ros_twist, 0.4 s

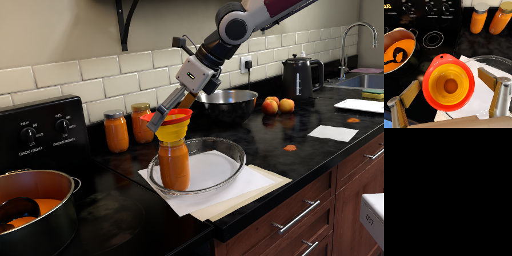R 624 -112 196, 60 -22 -77, -35 -94 0, 144. Camera 509 653 409, 7 -95 -30, -100 -5 -7

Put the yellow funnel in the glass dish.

twist: {linear: {x: 0.002, y: -0.001, z: -0.002}, angular: {x: 0.00, y: 0.00, z: 0.00}}
gripper: {position: 0.104}
